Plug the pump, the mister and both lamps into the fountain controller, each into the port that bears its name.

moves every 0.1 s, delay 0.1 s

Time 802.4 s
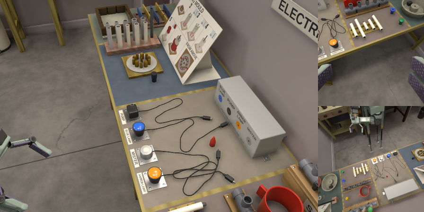C546 R438635324568573491489498401120e346659299

hold
B504497500
B513490500
B525481500
B537472500
B545466500
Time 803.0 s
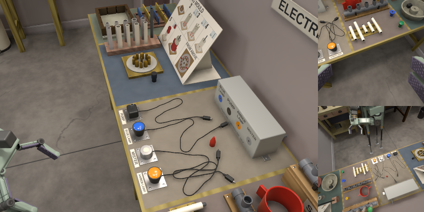C546 R445635321568573491489498401120e351659297

B548464500
B547465500
B543468500
B534474501
B523482501
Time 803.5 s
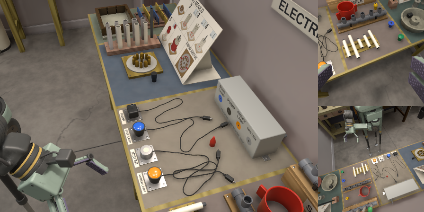C546 R474636312568573491489498401120e379659288

hold
hold
hold
hold
hold
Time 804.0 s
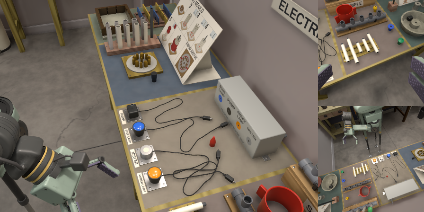C546 R478635311568573491489498401120e386659286

hold
hold
hold
R504501503499502496460e491496501
R507501507499505492460e484496501
R511502510498508488460e486499501
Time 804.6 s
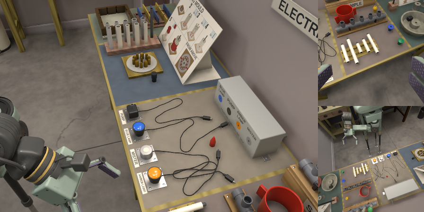C546 R479635311569572490488498401119e385659286

R514503513497509486460
R520506519496505483460
R525507525496501481460
R530509529496497481460
R533511532496493482460
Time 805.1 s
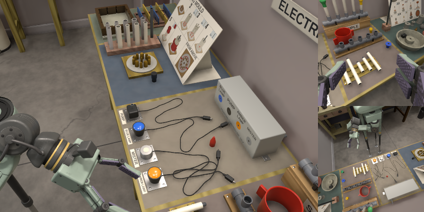C546 R487638319584550479477498403080e384663285

R534513535497491484460e521534501
R536515538498489484464e523537504
R537517539498487485500
R538519539499486486500
R537519538500486488500
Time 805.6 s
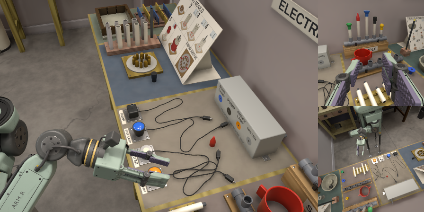C546 R505644338597523492493498400034e396681287

R536521538500486489500
R536522537500484490500
R535523535501483490500
R534523533502482491500
R531523532502482493500
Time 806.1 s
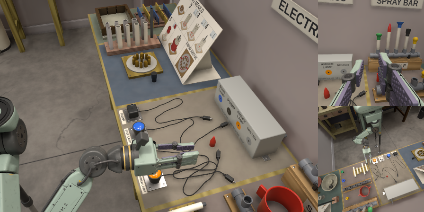C546 R524655358598503519519497402026e407701295

R529522529501482495500
R527522528501481497500e511469490
R525521525501480499500e512445482
R523519523500480500500e518422482
R520517519499481502500
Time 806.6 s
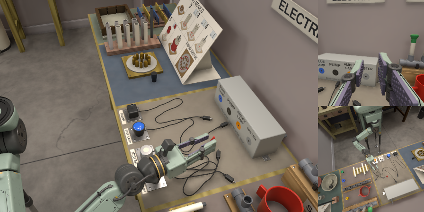C546 R538666374586495550550497414026e414694294

R518516516497482504500
R516514512495483506500
R514512511493484507500
R511509511491485507500
R509509511489485508500
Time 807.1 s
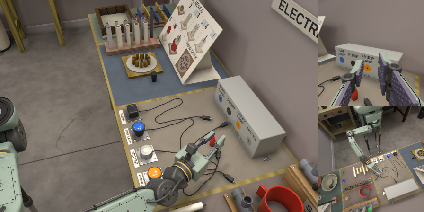C546 R547674383566504575575497434026e428648297

R508508509488486508500e526461533
R506507507487488508500e522473529
R505506505486489508500e518479527
R503505504485490508500e516481526
R502503503487492506500e512487520
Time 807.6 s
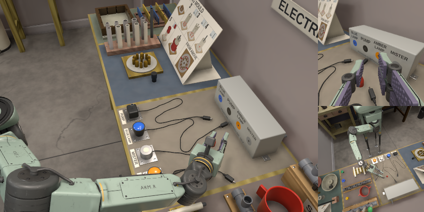C546 R550678387544529585589497455026e441629314

R501502501490495504500e508492513
R500501500
R500500500498499501500
hold
hold
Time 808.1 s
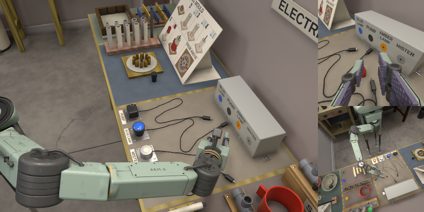C546 R551679388535544583593497463026e445625320

R502507502498499500500e504507499
R504514503496497500500e509514500
R507524506492493501500e517519506
R508531506487491501500e522520512
R507537507485489501500e524522515
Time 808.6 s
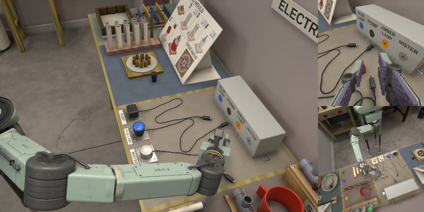C546 R552684389530549582595495468026e449630321

R506537504485490501500e522522515
R503531502489493501500
R501521501494496500500
R500511500
hold
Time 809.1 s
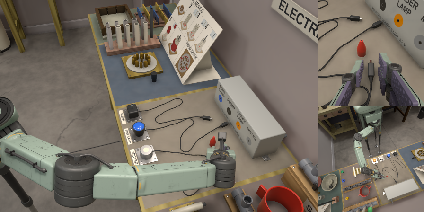C546 R555700391518565574598491484026e458639327

hold
hold
R500504500
R501509500
R501511500
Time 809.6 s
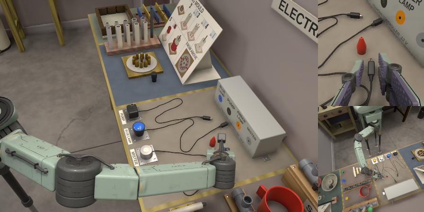C546 R555702391518565574598491484026e458640327

R501509500500501500500
R501506500
R501504500
hold
R500501500
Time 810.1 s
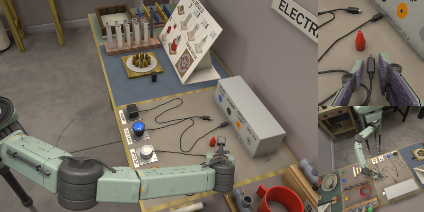C546 R555706391518565573598491483026e459642327

R500500500500500500474
hold
R500500500
hold
hold
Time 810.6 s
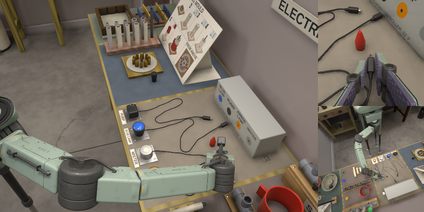C546 R555706391518565573598491483014e459642327

hold
hold
hold
hold
hold
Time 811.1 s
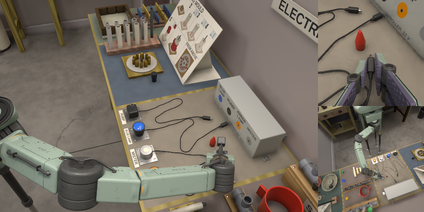C546 R555706391518565573598491483013e459642327

R500494500500502500500
R500488500500505500500
R500484501500511500500e487483491
R502484501500517500500e483482487
R504487502500520500500e483483488
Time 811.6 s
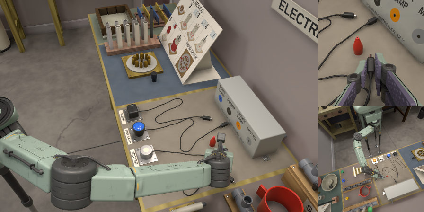C546 R556702391526565571596491473013e456638325

R506489503500520500500e487485493
R507491504500520500500e490485498
R508493504500520499500e494482504
R509495505501520499500e497478511
R509498505501519500500e499474518
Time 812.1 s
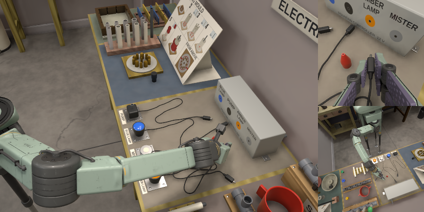C546 R559697393550565557580491441013e450630322

R508499504500517500500e501475522
R507499503500515500500e501481519
R506499503500513500500e502490513
R506500503500513500500e503496508
R507499504500513500500e504499507
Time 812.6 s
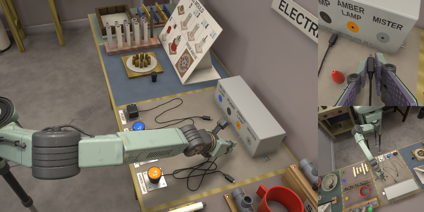C546 R563696395564565542561491421013e450620331

R508499505500513500500e506500508
R510499504500515500500e508500512
R513499504500518500500e511504513
R515498506500517499500e513509511
R515498506501513499500e513512508
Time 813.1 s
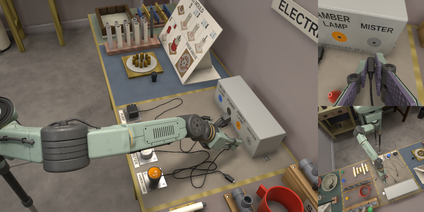C546 R568696397572565524539491408013e454621335

R510499503501507499500e508508505
Re503504502
hold
hold
hold
hold
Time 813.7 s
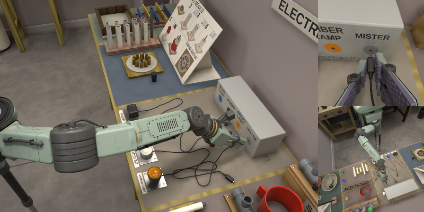C546 R571695399575564518530491405013e457624337

R503500501500500501500e503505500
R506501502e505509499
R506501502e505511498
R505500501e504510497
R505500501e504511497
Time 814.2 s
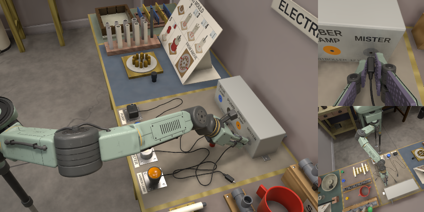C546 R573696399574565518530492405013e459627337

R506500501500501500500e505511498
R507501503e506512500
R510501503500500499500e506512501
R513501504e507515501
R515502504e508516502
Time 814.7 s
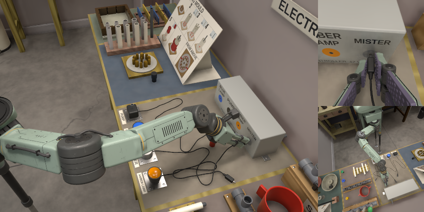C546 R574695399573566517530491405013e460632336

Re507512503
hold
hold
R508503502
hold
R505502501e502506499
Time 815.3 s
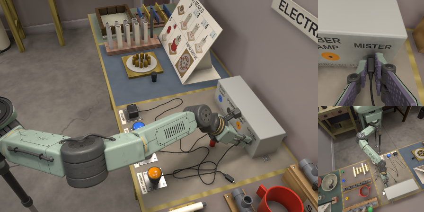C546 R576695400574565517530492405013e462635336

R503502500e501508496
R501501500e501510494
R499501500e500507495
R499500500e500504497
Re500502499
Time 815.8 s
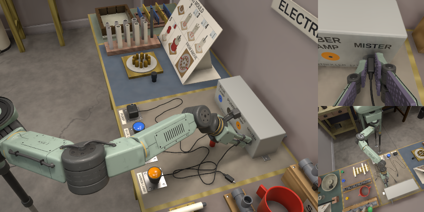C546 R576695400575564518530491405013e462637333

hold
hold
R499500500500500500513
hold
hold
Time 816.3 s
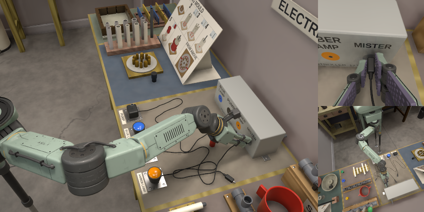C546 R576695400575564518530492405015e461638333

hold
hold
R497496499e498500496
R493491499e496501492
R488487502500499500500e495502490
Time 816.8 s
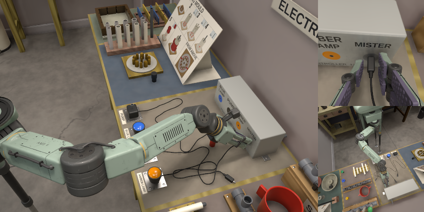C546 R575694400575564518530491405026e461638333

R485487510500498500500e495499493
R484491525500495500500
R485498539500492500500
R488507548500490500500
R490513548501490499500
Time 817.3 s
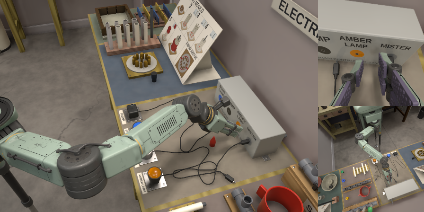C546 R567691411573564524538491408026e460638331

R491518543501491499500
R493521535500493499500
R496520522500495499500
R498516510e504507504
R499508502
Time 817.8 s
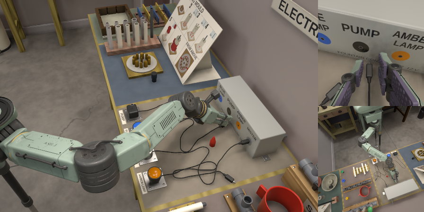C546 R564699429570563533549491413026e466644338

hold
hold
hold
R501505499
R501510499
R501513499
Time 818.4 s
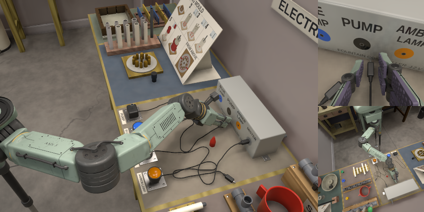C546 R564702429570563533549491413026e467645339

R500511500
R500507500
R500504500
hold
hold
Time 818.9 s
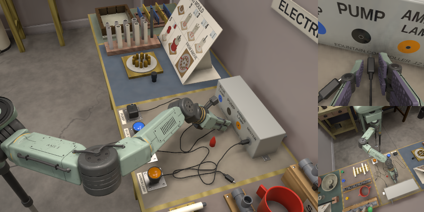C546 R564706429570563533549491413026e467648338

R500501500500500501474
hold
hold
hold
hold
hold
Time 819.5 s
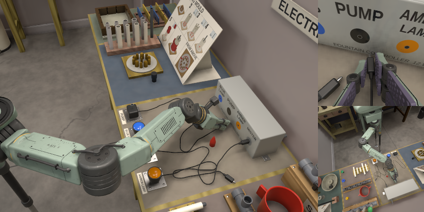C546 R564706429570563533549491413014e467648339

R500501500
hold
hold
hold
R497495501
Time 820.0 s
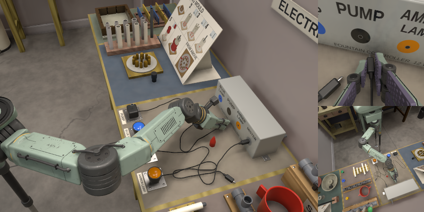C546 R564706429570563533549491413013e467648338

R494487501
R488473502500502499500
R482462504500503500500e491473498
R476457510500505500500e492476499
R473458515500506500500e496485502
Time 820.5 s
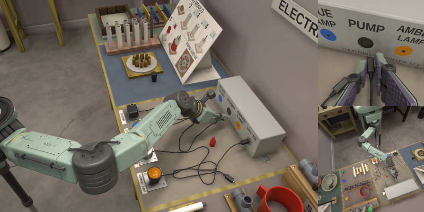C546 R559697430571563532547491412013e465642337

R469464524500507500500e503497508
R469474530500507500500e508500517
R471487537500507500500
R477500540500507500500
R493513535500506500500
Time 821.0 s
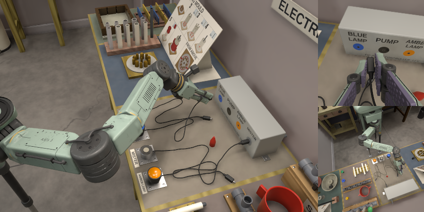C546 R546681440574563525538492408013e466638343

R510523526500505500500
R525529514500505500500
R531529506500504499500
R527522501
R518514499500501500500
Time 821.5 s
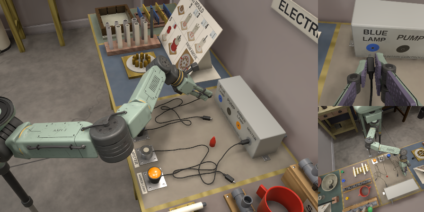C546 R550692454576563516528491404013e473644359

R509506498
hold
hold
hold
R501500500500501500500
R503500501
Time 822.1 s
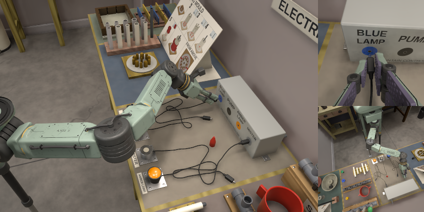C546 R555696453576563516527491404013e474647361

R504500502500501499500
R504500502
R505500501
R506500501
R507501502
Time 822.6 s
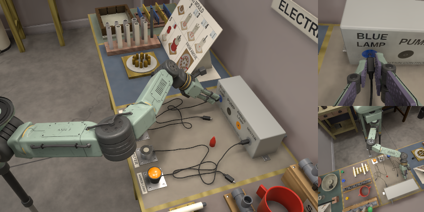C546 R556696454577562514526491404013e474648362

R509501502
R512501502
R512502502
R512502502501500499500
hold
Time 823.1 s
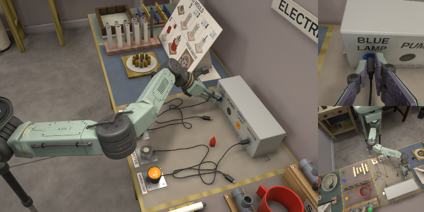C546 R558696455576563514526491404013e475648364

hold
R505502500
R503501500
R501501500
R500500499
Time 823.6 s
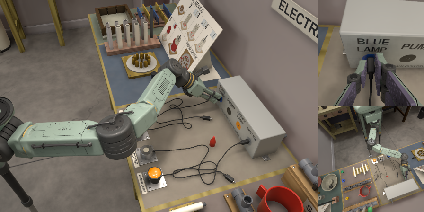C546 R558696455576563515526491404013e475648364

R499500499
hold
hold
R500500500500501500513
hold
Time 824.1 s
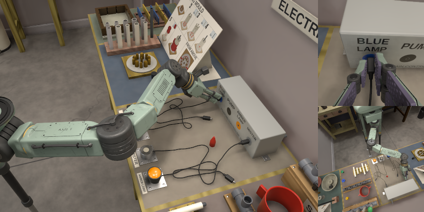C546 R558696455577563515526492404013e475648363

hold
hold
R499499500
R495494499
R490489496500501500500
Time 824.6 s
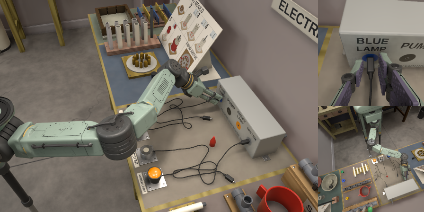C546 R558696455577563515525492404026e475648364

R484487489500507500500
R482490482500513501500e496485498
R484498479500518501500
R488508478499520501500
R490517479499521501500
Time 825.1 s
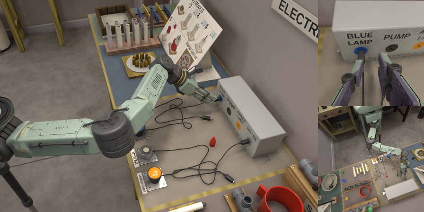C546 R551691448578563503510492401026e473643362

R492521481500520501500
R494520487500515501500
R497518493500509501500
R499511498
hold
